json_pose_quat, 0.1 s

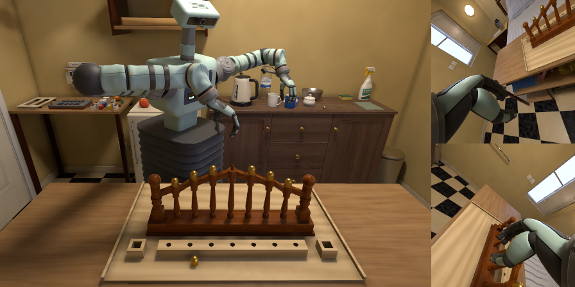R 416 -248 285, 0 0 -100, 94 34 0, 29, tips 13 18 105, 20 61 106, 5 60 105. L 417 251 286, 0 0 -100, -94 34 0, 29, tips 13 -19 105, 20 -60 105, 6 -60 105. Base. Camera 850 -899 611, -53 73 -42, 81 59 1
{"right": {"position": [0.416, -0.248, 0.285], "rotation": [0.001, 0.576, 0.817, 0.000], "gripper": 0.029, "thumb": [0.013, 0.018, 0.105], "index": [0.020, 0.061, 0.106], "middle": [0.005, 0.060, 0.105]}, "left": {"position": [0.417, 0.251, 0.286], "rotation": [0.002, -0.573, 0.820, 0.001], "gripper": 0.029, "thumb": [0.013, -0.019, 0.105], "index": [0.020, -0.060, 0.105], "middle": [0.006, -0.060, 0.105]}, "base": [0.000, 0.000, 0.000]}

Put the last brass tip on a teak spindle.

{"right": {"position": [0.415, -0.249, 0.285], "rotation": [0.001, 0.576, 0.817, 0.001], "thumb": [0.012, 0.018, 0.105]}, "left": {"position": [0.417, 0.250, 0.287], "thumb": [0.012, -0.019, 0.105]}, "base": [-0.010, -0.014, 0.079]}
